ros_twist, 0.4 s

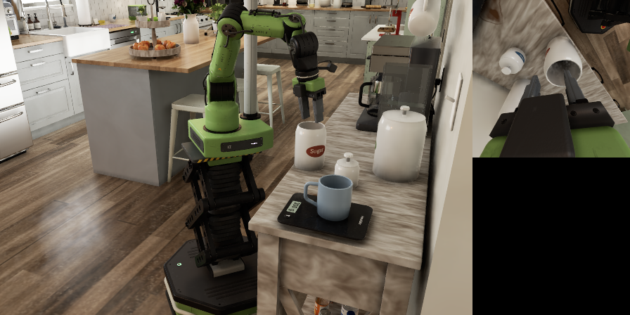R 411 166 183, 3 18 -98, -97 -22 -7, 50. Camera 1510 -500 593, -86 32 -40, 36 93 -1

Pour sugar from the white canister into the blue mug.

twist: {linear: {x: 0.003, y: 0.007, z: -0.007}, angular: {x: 0.01, y: -0.01, z: -0.03}}
gripper: {position: 0.050}
